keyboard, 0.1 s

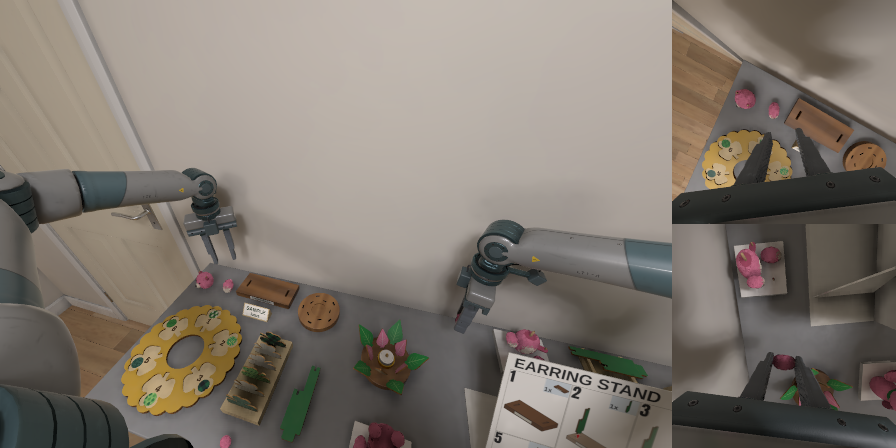R 318 582 376, -1 100 0, -49 0 -87, 38. L -354 573 593, 1 100 0, 93 -1 36, 43. Base. Camera 745, 0 60 80, 100 0 0

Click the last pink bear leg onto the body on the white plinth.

R> d27 r1 s2 q1 x10 L> a5 f13 w2 e2
